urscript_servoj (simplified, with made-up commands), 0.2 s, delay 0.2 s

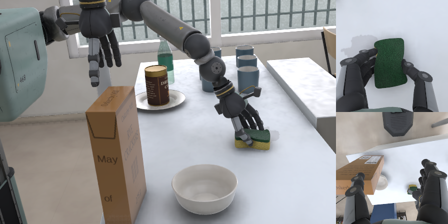R joints 155 32 -115 122 -72 51 86, 388 -138 1355, 0 0 -100, 0 100 0, 126, tips 0 -75 145, 23 74 147, 0 74 147, -23 74 147. L joints 102 6 -126 64 -42 5 -134, 761 23 1077, 46 -16 -88, -34 -94 -1, 49, tips 0 26 146, 23 -41 147, 0 -41 147, -23 -40 147. Torso joints 878. Camera 639 -1002 1611, -11 91 -40, 99 8 -8
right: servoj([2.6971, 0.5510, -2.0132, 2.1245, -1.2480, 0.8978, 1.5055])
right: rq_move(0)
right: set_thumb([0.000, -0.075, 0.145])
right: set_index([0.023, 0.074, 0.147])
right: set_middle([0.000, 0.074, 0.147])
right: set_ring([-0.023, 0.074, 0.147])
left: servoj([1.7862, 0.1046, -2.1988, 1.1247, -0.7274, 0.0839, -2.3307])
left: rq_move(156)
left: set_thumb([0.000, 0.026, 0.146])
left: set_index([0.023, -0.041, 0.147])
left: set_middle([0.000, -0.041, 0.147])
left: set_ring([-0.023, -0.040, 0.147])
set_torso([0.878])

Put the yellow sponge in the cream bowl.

right: servoj([2.6991, 0.5528, -2.0109, 2.1278, -1.2480, 0.8988, 1.5081])
left: servoj([1.8492, 0.0903, -2.1568, 1.1979, -0.7615, 0.0853, -2.3024])
left: rq_move(187)
left: set_thumb([0.000, 0.019, 0.145])
left: set_index([0.023, -0.036, 0.147])
left: set_middle([0.000, -0.037, 0.147])
left: set_ring([-0.023, -0.032, 0.147])
